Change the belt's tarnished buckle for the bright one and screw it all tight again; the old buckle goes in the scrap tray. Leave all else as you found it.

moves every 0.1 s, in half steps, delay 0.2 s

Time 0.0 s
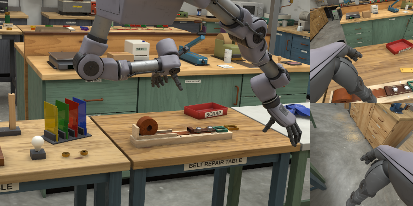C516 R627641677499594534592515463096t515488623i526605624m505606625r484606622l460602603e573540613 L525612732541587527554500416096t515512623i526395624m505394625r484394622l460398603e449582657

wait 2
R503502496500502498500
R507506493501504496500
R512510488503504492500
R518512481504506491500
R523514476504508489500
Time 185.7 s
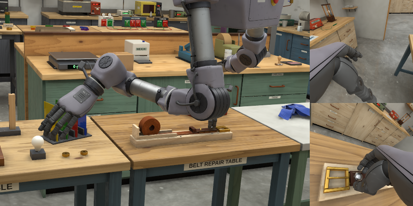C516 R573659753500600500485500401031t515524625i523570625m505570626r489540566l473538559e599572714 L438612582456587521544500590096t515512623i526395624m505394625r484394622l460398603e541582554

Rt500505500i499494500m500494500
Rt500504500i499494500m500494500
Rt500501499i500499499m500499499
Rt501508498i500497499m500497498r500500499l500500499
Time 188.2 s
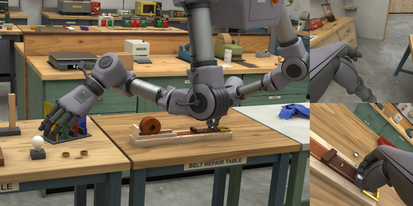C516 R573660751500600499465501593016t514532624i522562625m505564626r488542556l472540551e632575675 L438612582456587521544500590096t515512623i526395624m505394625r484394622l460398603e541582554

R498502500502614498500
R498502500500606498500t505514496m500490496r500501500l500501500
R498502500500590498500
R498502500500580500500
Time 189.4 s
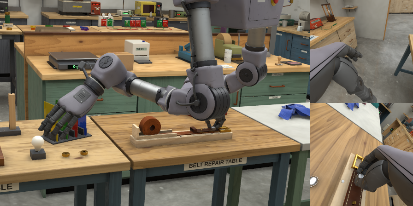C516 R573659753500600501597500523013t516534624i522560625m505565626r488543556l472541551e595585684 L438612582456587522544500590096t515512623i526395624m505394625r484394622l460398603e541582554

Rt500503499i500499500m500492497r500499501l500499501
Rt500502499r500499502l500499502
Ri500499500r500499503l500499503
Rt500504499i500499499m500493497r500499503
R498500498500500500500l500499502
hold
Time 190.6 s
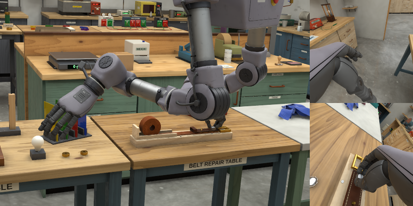C516 R574659753500600501597500523014t516533624i522560624m505563625r488541561l473539555e595585684 L438612582456587522544500590096t515512623i526395624m505394625r484394622l460398603e541582554

Rt499503499m500496499
Rt500501500m500499500
Rt500499500i500501500m500501500
hold
Rt500499500i500502500m500501500
Rt500499500i500502500m500501500
Rt500496500i500504500m500504500
Rt500493500i501506501m500506500r500499502l500500502
Rt499494500r500499504l500499503
Ri500504500m500502500r500499504l500499503
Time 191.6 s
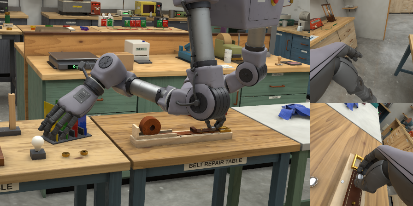C516 R574659753500600501597500523019t516531624i522563624m505566625r488541561l473539555e595585684 L438612582456587521544500590096t515512623i526395624m505394625r484394622l460398603e541582554

Ri500502500l500499502
Rr500500502l500500502
hold
hold
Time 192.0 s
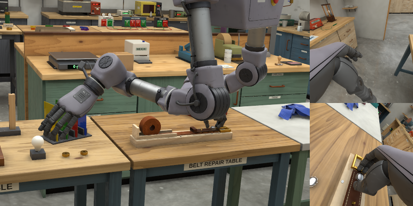C516 R574659753500600501597500523030t515525624i522569625m505570625r489540566l473538559e595585684 L438612582456587521544500590096t515512623i526395624m505394625r484394622l460398603e541582554

R498484498498476500500t500498500i500502500m500501500
R494470499498448500500
R491474506500422500500
R482488519500406500500
R479496529500398500500
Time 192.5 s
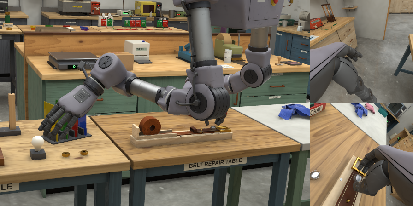C516 R573655753500600500589500546033t515523624i523571625m505571625r489540566l473538560e598585681 L438612582456587521544500590096t515512623i526395624m505394625r484394622l460398603e541582554

R476498532500396500500
R476498532502394502500
R476500532502396502500
R476500532500396502500
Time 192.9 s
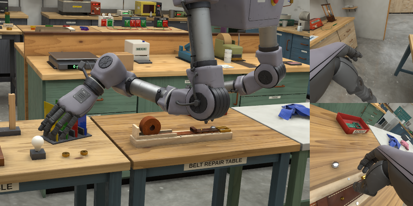C516 R567654759501600499527500596033t515523624i523571625m505571625r489540566l473538560e613583677 L438612582456587522545500590096t515512623i526395624m505394625r484394622l460398603e541582554

R476500532500396502500
R478498531500404502500
R481500529500410502500
R478498531500412502500
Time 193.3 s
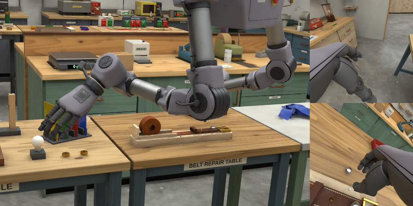C516 R563654765501600500465501593033t515523624i523571625m505571625r489540566l473538560e621579683 L438612582456587522545500590096t515512623i526395624m505394625r484394622l460398603e541582554

R481500529500416502500
R481500527500418502500
R481506525498420502500
R482512523498420502500
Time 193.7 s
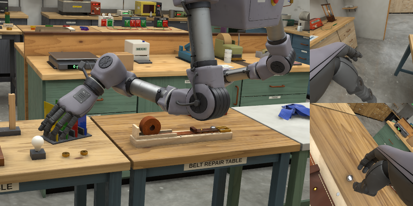C516 R559655770501600501417501555033t515523624i523571625m505571625r489540566l473538560e624574696 L438612582456587522545500590096t515512623i526395624m505394625r484394622l460398603e541582554

R487524518498428502500
R492538509498444502500
R496534499498464502500
R496516497
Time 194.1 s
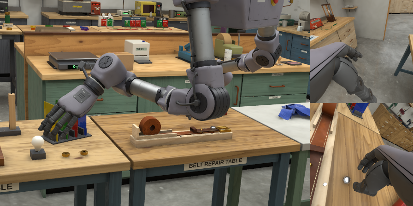C516 R556659774501600500400501506033t515523624i523571625m505571625r489540566l473538560e613571711 L438612582456587522544500590096t515512623i526395624m505394625r484394622l460398603e541582554

hold
hold
R506518491
R510534479
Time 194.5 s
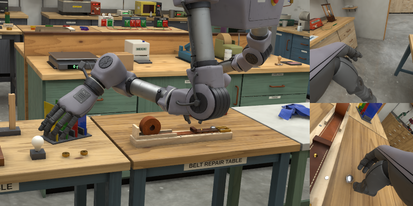C516 R556662774500600500400500495033t515523624i523571625m505571625r489540566l473538560e605570715 L438612582456587521544500590096t515512623i526395624m505394625r484394622l460398603e541582554

R508542481500498500500
R504538491
R498522500
R500508500
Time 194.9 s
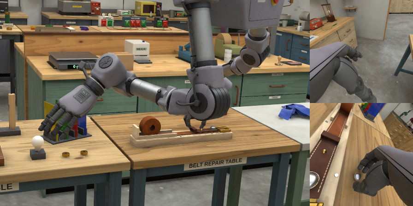C516 R557669771500600500400500494033t515523624i523571625m505571625r489540566l473538560e602571714 L438612582456587521544500590096t515512623i526395624m505394625r484394622l460398603e541582554

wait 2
Ri500499500m500499500
Rt499504500i500496500m500496500
hold
Ri500496500m500495500
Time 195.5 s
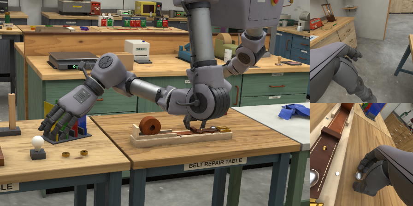C516 R557670771500600500400500494033t516523624i523571625m505570625r489540566l473538560e598571716 L438612582456587522544500590096t515512623i526395624m505394625r484394622l460398603e541582554

Rt500504500i500496500m500495500
Ri500496500m500495500
Rt500504500i500495500m500495500
Rt500505500i500495500m500495500
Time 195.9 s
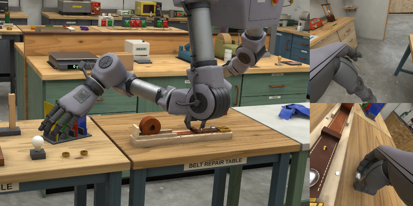C516 R557670771500600500400500494025t515525624i522566625m505564625r489540566l473538560e598571716 L438612582456587522544500590096t515512623i526395624m505394625r484394622l460398603e541582554

Ri500495500m500495500
Rt500506500i500495500m500495500
Rt500504499i500499499m500499499
Rt500509498i500498499m500499499r500500498l500500499
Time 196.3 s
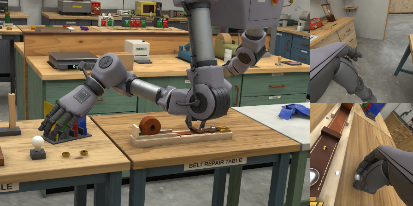C516 R557670771500600500400500494019t516526625i522561626m505558626r489540566l473538560e599571716 L438612582456587522544500590096t515512623i526395624m505394625r484394622l460398603e541582554

R498500498t500511497i500497499m500498498r500500497l500500497
R498478498500498500500r500500497
R498450498500492500500t500510498i500494498m500495498r500500497l500500498
R505426495502472500500t500509498r500500497l500500498
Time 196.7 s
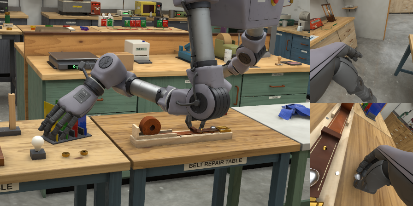C516 R557670771500600500400500494017t515528624i522562626m505559625r489540564l473538557e599571716 L438612582456587521544500590096t515512623i526395624m505394625r484394622l460398603e541582554

R503418486500452502500r500500497l500500498
R502444476500434500500r500500497l500500498
R505478470498424500500
R504498464498420500500t501510498r500501497l500501498
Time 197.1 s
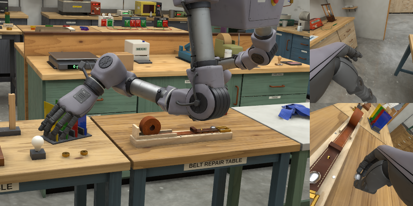C516 R557655769500600501405500470017t515528625i522561625m505559625r489540560l473538555e610569714 L438612582456587522545500590096t515512623i526395624m505394625r484394622l460398603e541582554

R504500464498418500500
R507500463498416500500
R505500462498416500500r500501499l500501498
R504500464498416500500
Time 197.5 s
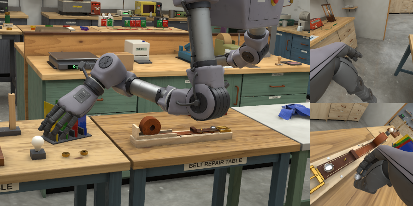C516 R559654762500600501435501424017t515528625i522561625m505559625r488541557l473539553e602569717 L438612582456587521544500590096t515512623i526395624m505394625r484394622l460398603e541582554

R504500464498418498500
R505500462498416498500
R505502462500418500500
R504502464500418500500
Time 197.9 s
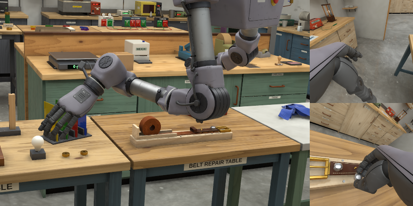C516 R560654755500600500488500401017t515528625i522561625m505559625r488542556l472539551e591572715 L438612582456587521544500590096t515512623i526395624m505394625r484394622l460398603e541582554

R504502468498424498500
R502512476498436498500
R500522488500454498500
R501518496500476498500
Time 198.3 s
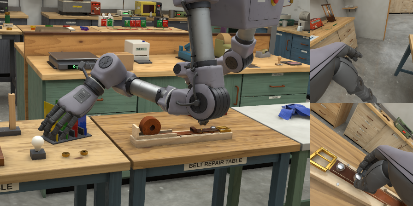C516 R561655748500600500542500409017t515528625i522561625m505559625r488542556l472539551e585577707 L438612582456587521544500590096t515512623i526395624m505394625r484394622l460398603e541582554

hold
R500500500500498500500
R500500500
hold
